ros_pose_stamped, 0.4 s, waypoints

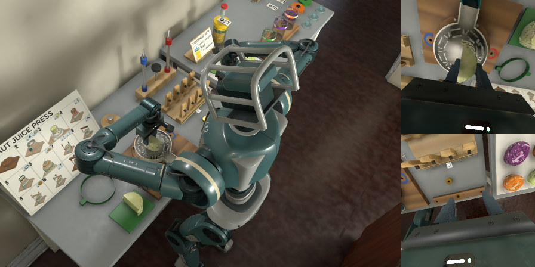R 289 -356 203, -1 -1 -100, -1 -100 1, 64. L 362 57 161, 1 0 -100, 1 100 0, 35. Base. Camera -175 659 1395, 26 -50 -82, -80 -59 11
right_pose: {position: {x: 0.2894, y: -0.3562, z: 0.2025}, orientation: {x: 1.000, y: -0.003, z: -0.003, w: 0.006}}
right_gripper: {position: 0.0639}
left_pose: {position: {x: 0.3618, y: 0.0573, z: 0.1605}, orientation: {x: 0.004, y: 1.000, z: 0.000, w: 0.007}}
left_gripper: {position: 0.0349}
base: {forward: 0.0000, left: 0.0000, turn_left: 0.000}

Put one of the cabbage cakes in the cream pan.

right_pose: {position: {x: 0.2893, y: -0.3562, z: 0.2026}, orientation: {x: 1.000, y: -0.004, z: -0.003, w: 0.007}}
left_pose: {position: {x: 0.3618, y: 0.0588, z: 0.1560}, orientation: {x: 0.005, y: 1.000, z: 0.000, w: 0.007}}
left_gripper: {position: 0.0333}
base: {forward: -0.0001, left: 0.0000, turn_left: 0.000}
